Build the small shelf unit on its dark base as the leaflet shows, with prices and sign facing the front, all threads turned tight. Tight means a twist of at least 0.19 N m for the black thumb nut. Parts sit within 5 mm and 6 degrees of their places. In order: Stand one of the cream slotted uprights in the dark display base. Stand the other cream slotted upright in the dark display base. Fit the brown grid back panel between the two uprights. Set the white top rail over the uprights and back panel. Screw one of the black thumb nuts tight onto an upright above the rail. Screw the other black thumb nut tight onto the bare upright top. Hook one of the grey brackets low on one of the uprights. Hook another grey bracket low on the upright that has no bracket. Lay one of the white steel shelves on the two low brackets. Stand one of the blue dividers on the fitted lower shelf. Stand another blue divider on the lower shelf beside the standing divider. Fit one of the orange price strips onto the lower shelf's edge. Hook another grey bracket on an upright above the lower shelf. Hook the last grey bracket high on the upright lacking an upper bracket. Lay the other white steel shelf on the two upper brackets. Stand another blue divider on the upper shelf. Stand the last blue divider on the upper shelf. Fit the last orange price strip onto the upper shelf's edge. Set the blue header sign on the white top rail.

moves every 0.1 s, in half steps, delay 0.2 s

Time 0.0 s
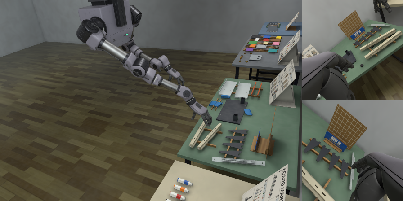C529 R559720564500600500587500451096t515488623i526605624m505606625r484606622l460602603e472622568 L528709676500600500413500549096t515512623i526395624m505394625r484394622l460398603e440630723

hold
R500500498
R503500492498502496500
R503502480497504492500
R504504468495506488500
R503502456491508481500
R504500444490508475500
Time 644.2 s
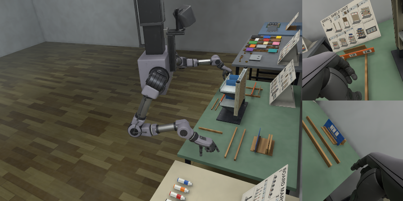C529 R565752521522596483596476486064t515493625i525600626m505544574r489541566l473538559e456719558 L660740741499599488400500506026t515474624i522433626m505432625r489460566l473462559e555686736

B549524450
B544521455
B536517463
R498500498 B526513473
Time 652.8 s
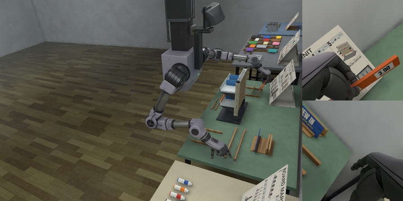C529 R579752512517596478590476463064t515493625i525600626m505544574r489541566l473538559e482720575 L721734702505599489420511559003t515463624i521446626m505445625r488457556l472460551e621673732

L510438418489508491500
L508436418489510491500
L506436420489510491500
L505436422489508491500
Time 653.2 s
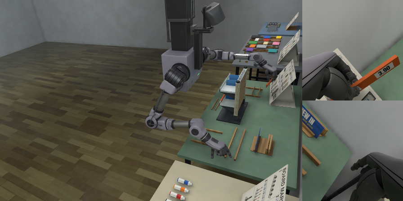C529 R579752512517596478590476463064t515493625i525600626m505544574r489541566l473538559e482720575 L724721684510598481425520563003t515463624i521446626m505445625r488457556l472460551e623674730

L501434422486510493500
L499434424486510493500
L499432426487510491500
L499428426487510491500
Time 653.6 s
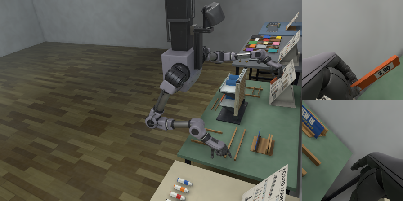C529 R579752512517596478590476463064t515493625i525600626m505544574r489541566l473538559e482720575 L725706667514595472431529566003t515463624i521446626m505445625r488457556l472460551e627678725

L497428428486510493500
L497428428486512493500
L497432434486512493500
L498436440488512493500
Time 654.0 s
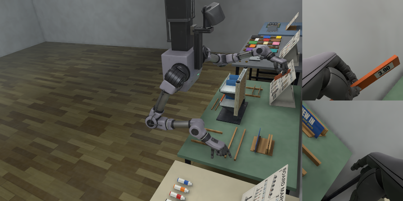C529 R579752512517596477590476463064t515493625i525600626m505544574r489541566l473538559e482720575 L724691651517591462438540568003t515463624i521446626m505445625r488457556l472460551e632683718

L499450456490508495500t503481493i499514494m500508496
L498464468492506497500
L497482484
hold
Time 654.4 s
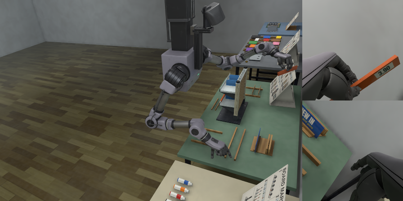C529 R579752512517596477590476463064t515493625i525600626m505544574r489541566l473538559e482720575 L724678638517587453445548569003t515463624i521446626m505445625r488457556l472460551e638685708

L500500500
hold
B499500501
B494499505
B485497512
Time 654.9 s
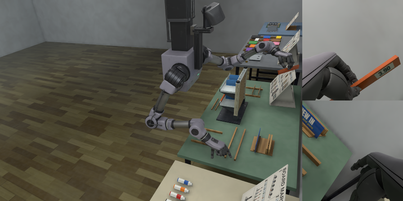C529 R579752512517596478590476463064t515493625i525600626m505544574r489541566l473538559e482720575 L723675636517586452447549569003t515464624i521446626m505446624r488457556l472460551e639686706

B474495522
B464492531
B455490539
B448488545
